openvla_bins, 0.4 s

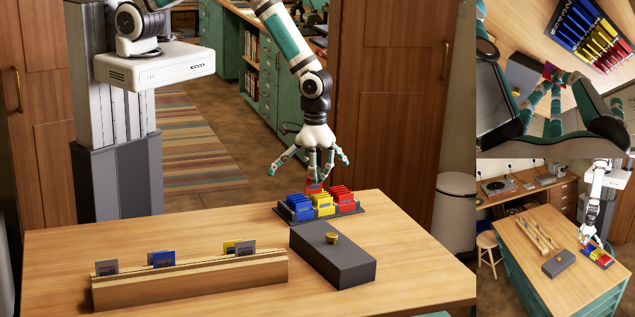R 206 49 1758, 3 95 30, 100 -4 3, 149, tips 0 -119 127, 7 -2 145, 69 95 129, -6 9 147, -10 -3 147. Base. Camera 858, 0 -93 -38

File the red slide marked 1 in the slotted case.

165 102 201 123 124 125 235 128 128 128 128 128 128 128 128 128 128 128 128 128 128 128 128 128 128
